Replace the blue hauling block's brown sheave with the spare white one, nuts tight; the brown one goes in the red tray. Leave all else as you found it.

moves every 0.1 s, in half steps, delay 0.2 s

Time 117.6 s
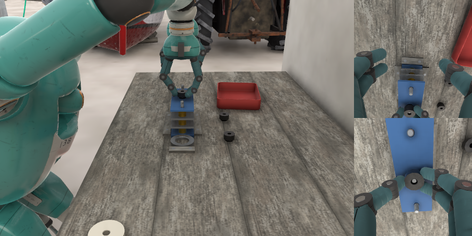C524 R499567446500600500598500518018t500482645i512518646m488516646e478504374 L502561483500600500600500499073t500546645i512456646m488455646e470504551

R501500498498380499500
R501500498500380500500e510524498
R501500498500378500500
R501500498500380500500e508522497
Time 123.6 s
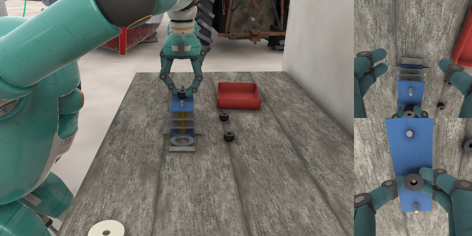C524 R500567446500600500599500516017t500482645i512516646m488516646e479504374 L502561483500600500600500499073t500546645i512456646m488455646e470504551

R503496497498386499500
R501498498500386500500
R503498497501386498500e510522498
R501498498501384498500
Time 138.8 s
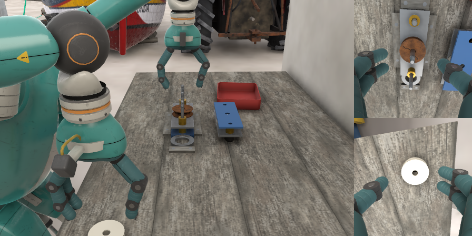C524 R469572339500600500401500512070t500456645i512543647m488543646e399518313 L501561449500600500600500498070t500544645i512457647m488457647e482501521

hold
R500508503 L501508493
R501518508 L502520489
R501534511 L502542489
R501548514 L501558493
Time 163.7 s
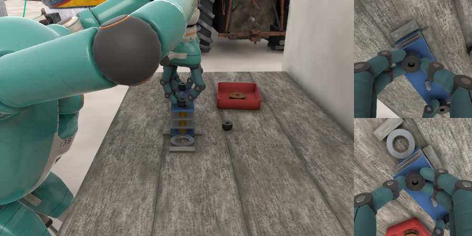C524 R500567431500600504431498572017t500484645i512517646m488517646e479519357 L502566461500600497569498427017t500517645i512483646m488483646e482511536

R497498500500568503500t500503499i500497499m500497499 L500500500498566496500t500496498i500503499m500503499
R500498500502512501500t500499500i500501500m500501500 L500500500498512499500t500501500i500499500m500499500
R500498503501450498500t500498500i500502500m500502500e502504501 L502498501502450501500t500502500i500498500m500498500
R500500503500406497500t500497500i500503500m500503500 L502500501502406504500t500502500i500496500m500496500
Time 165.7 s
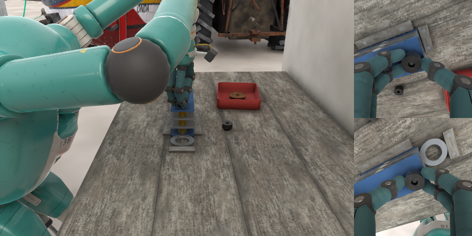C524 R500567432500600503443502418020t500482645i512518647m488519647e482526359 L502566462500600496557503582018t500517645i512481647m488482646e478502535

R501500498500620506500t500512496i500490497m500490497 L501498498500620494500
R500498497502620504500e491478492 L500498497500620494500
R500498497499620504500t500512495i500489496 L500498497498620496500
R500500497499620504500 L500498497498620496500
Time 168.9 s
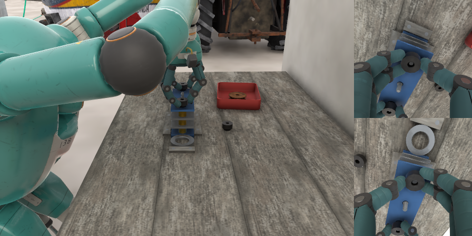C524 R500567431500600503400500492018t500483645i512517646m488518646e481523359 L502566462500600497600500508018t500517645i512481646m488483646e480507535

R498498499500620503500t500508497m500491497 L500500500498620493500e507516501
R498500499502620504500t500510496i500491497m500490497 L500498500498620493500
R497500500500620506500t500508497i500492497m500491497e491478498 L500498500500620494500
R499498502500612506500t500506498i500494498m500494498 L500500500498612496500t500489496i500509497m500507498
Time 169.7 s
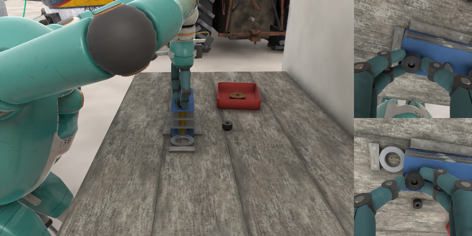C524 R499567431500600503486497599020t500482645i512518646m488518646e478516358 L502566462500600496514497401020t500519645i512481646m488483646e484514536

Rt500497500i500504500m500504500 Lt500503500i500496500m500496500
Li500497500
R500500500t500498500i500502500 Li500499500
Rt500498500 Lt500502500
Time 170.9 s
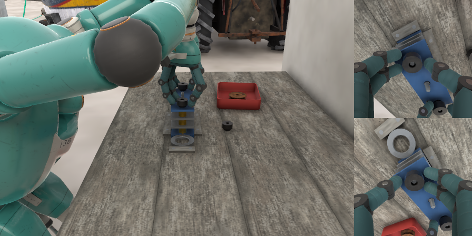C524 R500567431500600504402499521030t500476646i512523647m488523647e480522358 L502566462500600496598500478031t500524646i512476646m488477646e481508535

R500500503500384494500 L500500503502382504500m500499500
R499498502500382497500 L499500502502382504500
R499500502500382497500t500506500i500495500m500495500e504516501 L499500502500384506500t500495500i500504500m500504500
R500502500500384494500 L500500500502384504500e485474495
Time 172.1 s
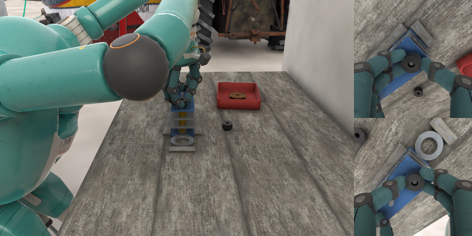C524 R500567432500600503408501460018t500483645i512517646m488519646e482525359 L502566462500600496591502540017t500517645i512482646m488483646e479504535

R498498499500620503500 L500498497498620496500
R498498499500620503500 L500498497498620496500
R498498499500620506500e493480496 L498498499498620493500e509520502
R498498499500620506500 L498500499498620493500
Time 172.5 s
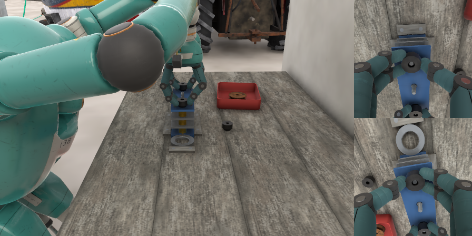C524 R500567431500600503411499545017t500484645i512517646m488519646e480522358 L502566462500600497589499455017t500517645i512483646m488483645e481509535

R498498499500622506500 L498500499498622496500e507516501
R500498500499620504500 L498498499498620496500
R499498502500592503500t500507498i500494498m500493498e493480499 L498498499498592496500t500493497i500506498m500505498
Rt500499500i500499500m500500501 Lt500500499i500501500m500501500
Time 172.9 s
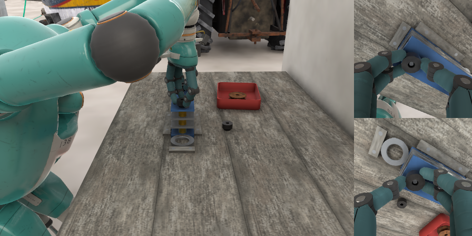C524 R500567431500600503477497597017t500484645i512517646m488518646e479518358 L502566461500600497523497403017t500517645i512483646m488483645e483512536

R502500501500482500500t500499500i500501500m500502500 L500500500500480500500t500501500i500499500m500499500
R502500501500426497500t500498500i500503500m500503500 L502500501500426503500t500502500i500497500m500497500
R502500501501394496500t500497499i500504499m500504499 L502500501502394504500t500503500i500496500m500496500
R502500501501384496500e506516502 L502500501502384504500t500503500e490478499
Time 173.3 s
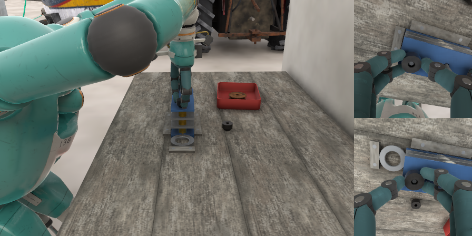C524 R500567431500600503463497593022t500480645i512519647m488520647e479518358 L502566461500600496537497407021t500519645i512481646m488481646e483512536

R502500501500382497500i500502500 L499500502500384506500
R500500500498382496500t500498500i500502500m500501500 L499500502500384506500t500502500
R500500503501384496500t500498501i500502501e506516502 L502502501502382504500t500502500m500499500e489476498
R500502503501384496500t500498501 L502500501502382504500i500499500
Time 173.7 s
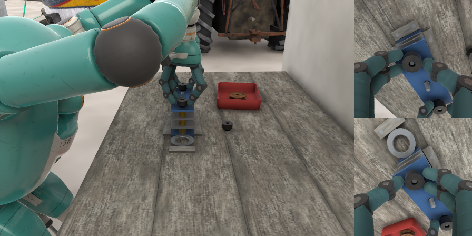C524 R500567431500600503405499532028t500478644i512522646m488523646e481522358 L502566462500600496595499468027t500522645i512478646m488479646e481509536

R500500500501384496500t500498501 L499500502502384504500m500499500
R500500500500382494500e504514501 L499500502500384506500t500501500
R499500502500384494500t500505500i500495500m500496501 L499500502500384506500t500496500i500504500m500503500
R499500502501384496500 L499500502502382504500
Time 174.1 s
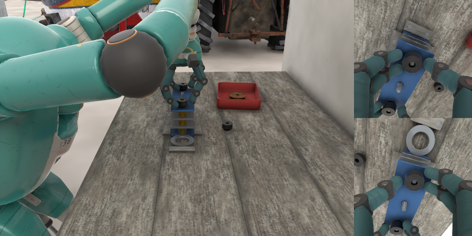C524 R500567432500600503420502439030t500476646i512523647m488523646e482526359 L502566462500600496580502560029t500524645i512477646m488478646e479504535

R499502502500406497500t500505500i500495500m500496500 L499502502502406504500t500496500i500504500
R500500500500448497500t500501500i500498500e500502503 L502500501500450503500t500496500i500504500m500503500
R502500501500508500500t500506498i500496498m500495498 L502500501500508500500t500501500m500503500e497498500
R500500500500570503500t500511496i500492497m500492497 L502500501500568497500t500501500i500499500m500503501e502506504
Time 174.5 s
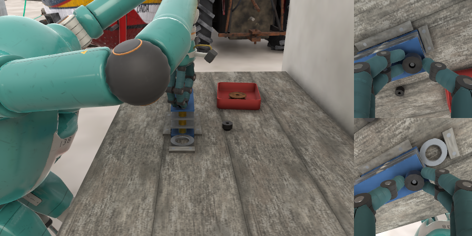C524 R500567432500600503463503407022t500480646i512519647m488520647e483528360 L502567462500600496538504593022t500520645i512481646m488481646e477501535

R501500498499608504500t500511496i500492497m500491497 L501498498500606494500t500495498i500505498m500502499
R501500498499618504500t500510496i500493498m500490497 L503500500498618496500t500488496i500508497m500506498
R501498498499620504500t500510496e494480498 L501500498498622496500t500483494i500512496m500510496
R501498498500620503500 L501500498498622496500t500490497i500508498m500507498e509520505
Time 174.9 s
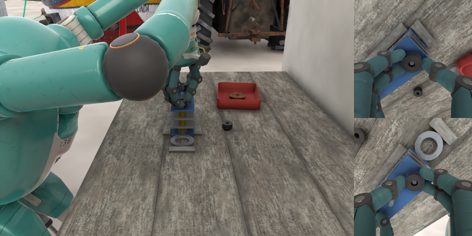C524 R500567432500600503409501459018t500483645i512517646m488519646e482526359 L502566462500600496591502540019t500518645i512482646m488482646e479504535

R501498498502620504500 L500500497500620494500
R501498498502622504500i500492498m500489497 L500500497500620494500
R500498500499620504500t500511496i500491497e494478498 L498500499498620496500e508518499
R500498500499620504500m500488496 L498500499498620496500
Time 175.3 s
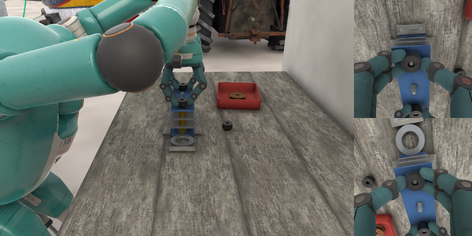C524 R500567431500600504407499535018t500483644i512517646m488519646e480522358 L502566462500600497593499464019t500518645i512482646m488482646e481509535

R500498500500620506500t500513495i500489496m500487495 L498500499497620495500
R500498500500622506500e491478498 L498500499497622495500e507520504
R500498500500592503500t500507498i500495498m500493498 L500500500498592496500t500495498i500504499m500504499
Rt500499500i500501500m500501500 Lt500499500i500501500m500501500
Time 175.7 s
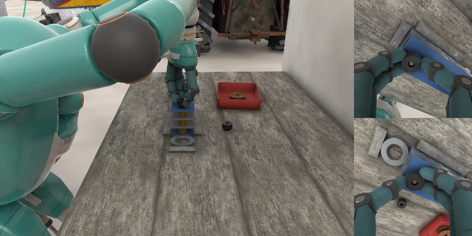C524 R499567431500600503477497597018t500483645i512517646m488518646e479518358 L502566461500600496522497403019t500518645i512483646m488482646e483513536

R502500501501480498500t500499500i500502500m500502500 L501500498500480500500t500501500i500498500m500498500
R503500503500426497500t500498500i500503500m500503500 L502500501500426503500t500503500i500497500m500497500
R502500501500394497500t500497500i500503500m500504500e507516504 L502502501502394504500t500504500i500496500m500496500e492480501
R502500501500384497500i500503500 L502502501502384504500
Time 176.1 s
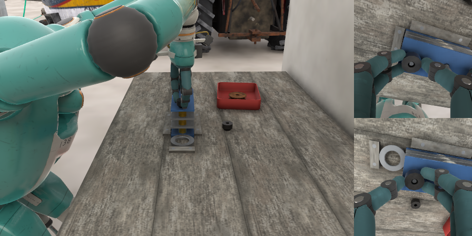C524 R500567431500600503453497588024t500480645i512520646m488521646e479518358 L502567462500600496547497412024t500521645i512480646m488480646e483513536

R500500500501384496500 L500500500500384506500m500498500
R500502500501384496500t500499500e504514501 L499500502500384506500t500501500i500498500
R500502503500382494500t500498500i500501500 L500498503502382504500t500501500e487476500
R500498503500382494500i500501500 L500500503502382504500t500501500
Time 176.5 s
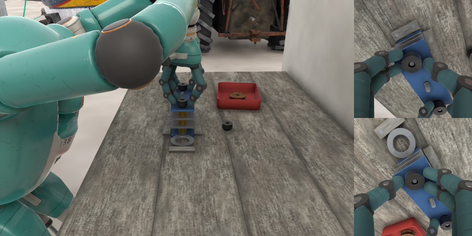C524 R500567431500600503402499522028t500478645i512522647m488523647e480522358 L502567462500600497598499478029t500523646i512477646m488477646e481509536

R499498502501382496500t500498500 L499500502502382504500
R500500500501384496500e506516502 L500500500500384506500e490478497
R500502500500384494500t500504500i500495500m500495500 L500500500500384506500t500495500i500505500m500505500
R499502502500384494500 L499500502502384504500
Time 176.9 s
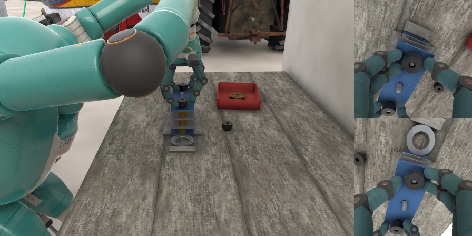C524 R500567432500600504420502439030t500476645i512523647m488523647e482526359 L502567462500600496580502560030t500524646i512477646m488477646e479504535

R499502502500406497500i500495500m500495500e503510503 L499502502502406504500t500495500
R499500502500450500500t500504500i500496500m500495500 L502500501500448503500t500498500m500501500
R502498501500482500500t500503499i500498499m500498499 L500500503500482500500t500494498i500503499m500504499
Rt500509497i500493498m500494498 Lt500488495i500508497m500508497
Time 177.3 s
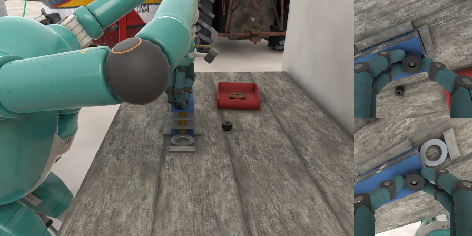C524 R500567432500600503464503407022t500480645i512519647m488519647e482528360 L502567462500600496536504593021t500520646i512481647m488481647e477501534

Rt500514494i500488495m500489495 Lt500487495i500510497m500510497
Rt500514494m500488495 Lt500490496i500508497m500509497
Rt500514495i500487496m500487496 Li500508498
R500498500500526500500 L500498500500526500500
R501498498500574503500 L503498500500574497500e504508501
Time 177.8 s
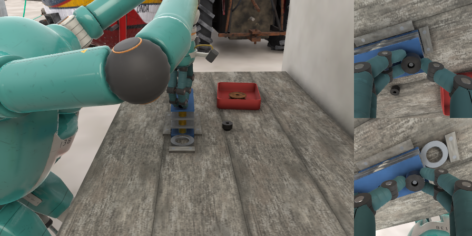C524 R500567432500600503465503406019t500482645i512517646m488518646e483528360 L502567462500600496536503593018t500517645i512483646m488483646e477500535

R501498498500608503500 L503498500498608496500
R501498498499618504500t500509496i500492497m500491497 L501498498498618496500
R500500500499620504500e494482495 L501498498498620496500
R500500500499620504500 L501498498498620493500
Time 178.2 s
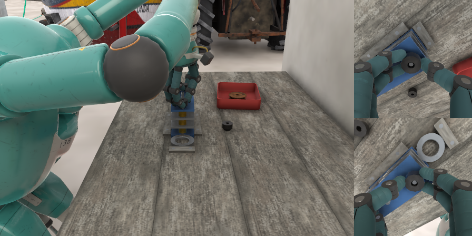C524 R500567432500600503414502450019t500482645i512517646m488518647e482526359 L502567462499600496586502550017t500517645i512483646m488483646e479504535

R498498499500620503500t500511496i500490496m500489496e491478495 L501498498498620493500e507516504
R498498499502622504500t500513495i500489496m500488496 L501498498500620494500
R498498499500620506500t500514494i500488495m500487495 L500496497500620494500
R499498502500620506500t500509497i500492497m500491497e493478499 L498498499498620496500t500489496i500509497m500510497e508518499
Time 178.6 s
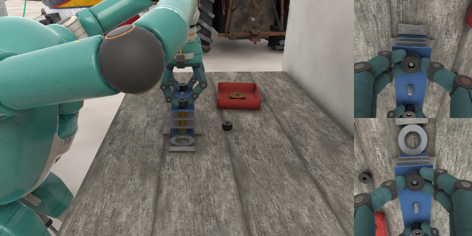C524 R500567431501600503403500525019t500482645i512517646m488518647e480522358 L502567462500600496597499475017t500517645i512483646m488483646e481508536

R499498502499622504500 L500498500498622496500t500490496m500509497
R497498500499620504500t500510497m500490497 L500498500498622496500i500508497m500508497
R499500502500590503500t500505498i500496498m500495498 L500498500498592496500t500495499i500504499m500504499
R499500502502542501500t500501500i500501500m500499500 Lt500499500i500499500m500499500
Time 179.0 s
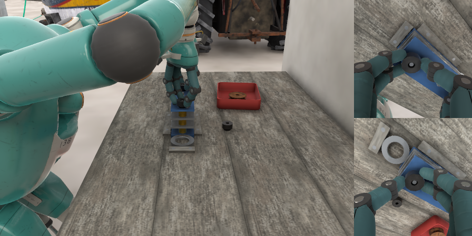C524 R499567431500600503459498591019t500482645i512517646m488518647e479518358 L502567462500600497541497409017t500517645i512483646m488483646e483513536

R502498501500482500500t500499500i500502500m500502500e498498499 L500498500500480500500t500501500i500498500m500498500e494486500
R503500503501426498500t500498500i500503500m500503500 L502498501500426503500t500502499i500497500m500497500
R503500503500394497500t500497499i500503500m500504500e506516500 L500498503502394504500t500504499i500496500m500497500
R502502501501384496500 L500500503502384504500m500497500
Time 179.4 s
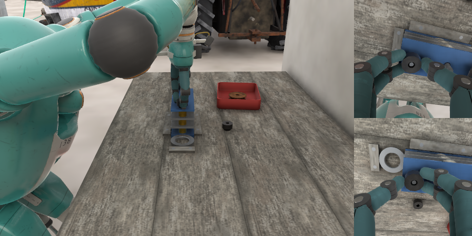C524 R499567431500600503472497596022t500480645i512519646m488519647e479518358 L502566461500600497528497404021t500519646i512481646m488481646e483512536

R502500501500382494500t500499500i500503500m500503500 L500500503502382504500
R500502500500384494500t500499501e506514505 L500502500500384506500t500502500
R499500502500384497500t500499501i500502500 L500502500500384506500t500502501i500499500m500499500
R500500500501384496500t500499501 L499500502502384504500i500499500e489476498
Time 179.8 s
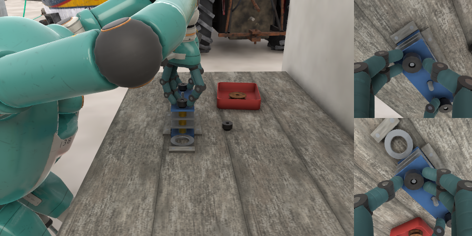C524 R500567432500600503409499542028t500477645i512522646m488523647e481522358 L502566462500600497591498458028t500523645i512478646m488478646e481508536

R502500501501382496500t500499500 L500500503502382504500
R500500500500382494500e505512504 L500500500502382504500
R499500502500382494500t500505500i500496500m500495500 L499500502500382506500t500495500i500505500m500505500
R499500502500384494500t500505500 L499500502500384506500
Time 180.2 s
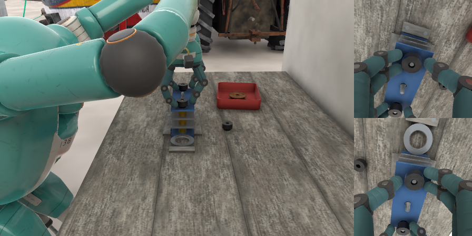C524 R500567432500600504409501458030t500476645i512523646m488524647e482526359 L502566462500600497591501542030t500524646i512477646m488477647e479504535

R499500502500408497500t500505500i500496500m500495500 L500500503502408504500t500495500m500505500
R500500503500448500500t500504500i500495500m500495500 L500500500502448501500t500499500i500501500m500501500
R502500501500508500500t500503499i500498499m500497499e498492499 L502500501498508499500t500496499i500503499m500503499e497498500
R502500501500570503500t500509496i500493497m500493497e495484496 L502500501500570497500t500491496i500507497m500507497e503508503
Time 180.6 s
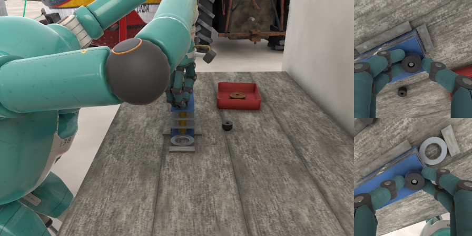C524 R500567432500600503463503407021t500481646i512520647m488519647e483529360 L502566462500600497537503593022t500520646i512481647m488481647e478501535

R503500500500608503500t500514494i500489496m500489496 L503500500498606496500t500489496i500508497m500508497
R503500500499618504500t500514494i500488496m500489496 L501500498498618496500i500509497m500509497
R501498498499620504500t500514494i500487496m500488496e494480495 L501498498500620494500t500491497m500508498e510520503
R501498498500620503500 L501500498500620494500
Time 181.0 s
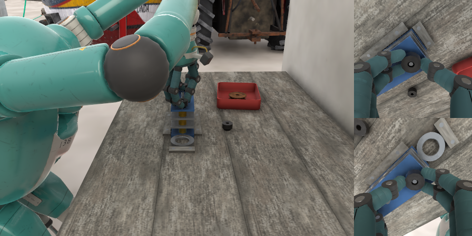C524 R500567432500600503414502450018t500483645i512519646m488517646e482526360 L502567462500600496586502550018t500517645i512482646m488482646e479504536

R500498497500620503500 L501498498498622496500i500508498
R500498497500620506500e491480495 L501500498498622496500e509518502
R498498499500622506500 L498500499500620494500
R498498499499622504500 L498498499498620493500t500490496i500509497m500510497
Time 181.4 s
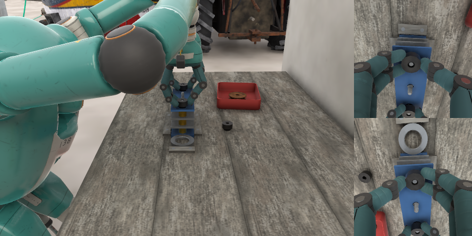C524 R500568431500600503403500524018t500483645i512519646m488517646e481522358 L502567462499600496597500475017t500517645i512482646m488483646e481509536

R497498500500620506500e493482496 L500500500498620496500t500491496i500507498m500508497
R497498500500620506500 L500500500498620496500e507518501
R499498502500590503500t500507498i500494498m500495498 L500498500498592496500t500495498i500503499m500504499
R499498502t500501500i500501500m500501500 Lt500499500i500499500m500500501
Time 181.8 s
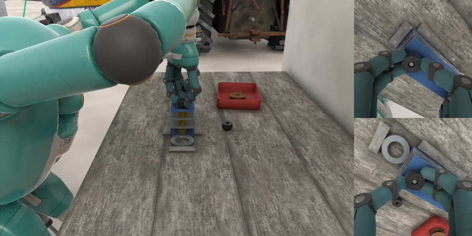C524 R500568431500600503459497591018t500483645i512518646m488517646e479518358 L502567462499600497541497409017t500518645i512483646m488483646e483513536

R499498502500482500500t500499500i500502500m500502500 L502500501500482500500t500501500i500498500m500498500
R500500503501430498500t500498499i500503500m500503500e503508500 L502500501502428501500t500502500i500497500m500497500
R502502504500400497500t500497499i500504500m500504500 L502500501500398503500t500503500i500496500m500496500
R502500501501390496500i500503500 L500500503499390504500t500503500m500497500e490478499
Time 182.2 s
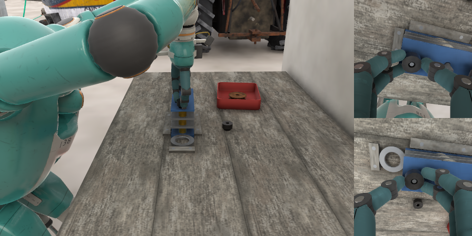C524 R499567431500600503472497596022t500480645i512520646m488518646e479518358 L502567462500600497527497404021t500520645i512481646m488481647e483513536

R502500501501388496500 L500500503500390506500
R500500500500388494500 L500500500502388504500m500499500
R502502501500390494500t500499501m500502500e506514505 L500500500502388504500t500501500i500499500m500499500
R502500501501390496500t500498501 L499500502500390506500t500501500m500499500
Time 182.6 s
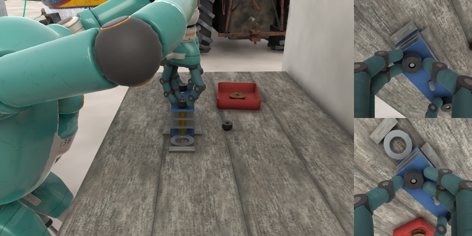C524 R500567432500600504411498546028t500478644i512523646m488522646e481522358 L502566462500600496588498453028t500523646i512478646m488478647e481509536

R500500500500388497500 L499500502500390506500t500501500m500499500e489478498
R500502500498388496500e505512504 L502502501502388504500t500501500m500499500
R499500502500390494500t500504500i500495500m500495500 L500500500502388504500t500495500i500504501m500505500
R499498502501390496500 L499498502502390504500
